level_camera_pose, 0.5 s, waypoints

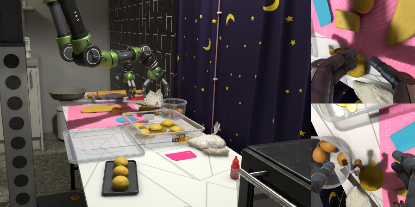R 3 349 1731, 0 100 -1, -98 0 -20, 104, tips 0 -61 145, 12 59 147, -12 60 147. L -141 395 1913, 18 89 -42, -35 45 82, 20, tips 0 20 146, 12 -18 146, -12 -18 146. Base. Camera 1232, 0 22 97, 100 -1 0
R501587683500600499402500480104t500500500i500500500m500500500 L465599728518589458465545582020t500500500i500500500m500500500 B500500500

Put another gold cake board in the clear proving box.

R491595711500600500407500464104 L465599728518589458465545582021
